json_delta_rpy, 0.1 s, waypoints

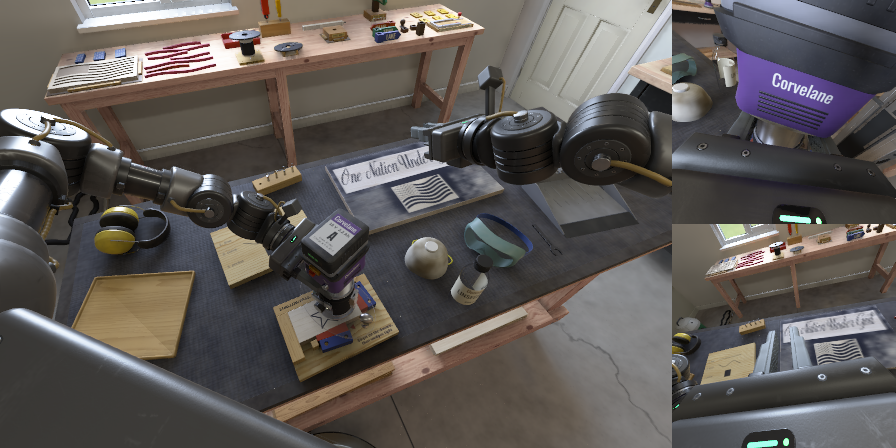R 655 50 331, 63 65 -43, 71 -70 0, 17. L 408 126 154, -20 -94 -26, -98 21 -1, 61. Base. Head 20 50. Camera 125 27 670, 60 22 -77, 34 -94 0

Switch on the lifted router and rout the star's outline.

{"right": {"position": {"x": -1.5, "y": -0.6, "z": 1.0}, "rotation": {"roll": -0.2, "pitch": -0.4, "yaw": -0.1}}, "left": {"position": {"x": -0.8, "y": 0.6, "z": 2.6}, "rotation": {"roll": -0.1, "pitch": -0.1, "yaw": -0.1}, "grip": 0.47}, "base": {"forward": -0.3, "left": 0.0, "turn_left": 0.0}, "head": {"pan": -0.4, "tilt": -0.1}}
